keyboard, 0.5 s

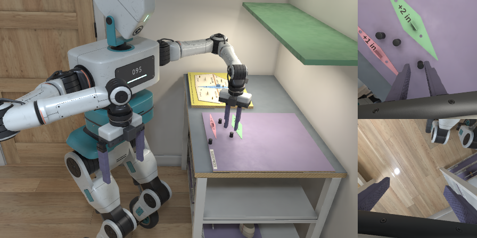R -151 628 769, 0 100 0, 62 0 79, 128. L 256 736 1207, 0 100 0, 90 0 -44, 33. Base. Camera 795, 1 51 86, 100 -3 0

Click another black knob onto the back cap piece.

L> d4 f15 s8
